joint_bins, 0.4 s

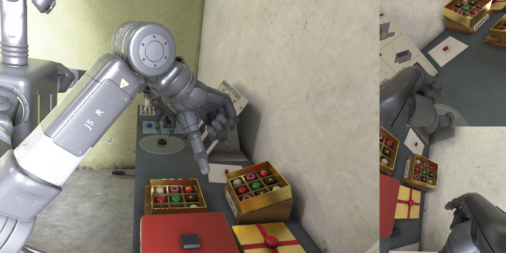R joints 76 68 -25 97 85 -90 -44, 499 -421 328, 44 -29 -85, 56 83 0, 72, tips 15 -12 123, 16 105 124, 6 44 75, -10 40 66, -21 39 60. L joints 64 67 -56 117 76 -58 27, 471 223 100, -5 -22 -97, -92 39 -4, 16, tips 15 -25 124, 15 -69 126, 6 -43 74, -10 -40 66, -21 -39 59. Torso joints 232. Base. Camera 362 -855 542, 18 92 -35, 98 -16 8

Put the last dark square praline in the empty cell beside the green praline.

128 128 128 128 128 128 128 191 128 128 128 128 128 128 128 128 128 128 128 128 128 128 128 106 165 142 82 194 153 69 42 128 128 128 128 128 128 128 128 128 128 128 128 128 128 128 128 128 128 128
